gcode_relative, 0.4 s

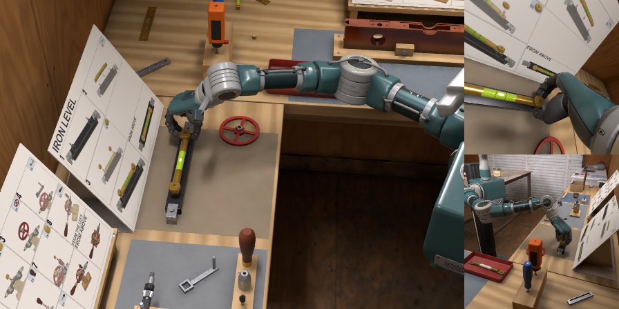R 746 -27 59, 0 0 -100, 100 3 0, 31, tips 14 23 125, 25 69 125, 5 69 125, -10 40 61, -21 40 55. Base. Camera 28 1102 1426, 31 -60 -74, -89 -45 -1

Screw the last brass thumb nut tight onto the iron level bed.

G91 G1 X0.8 Y0.2 Z-0.4 A-0.4 B-0.3 C27.8 S22.5
M100 (thumb) -0.3 3.9 0.1
M100 (index) 0.3 -4.8 0.3
M100 (middle) 0.8 -10.2 0.9
M100 (ring) 0.0 0.0 4.3
M100 (little) 0.2 -1.1 3.2
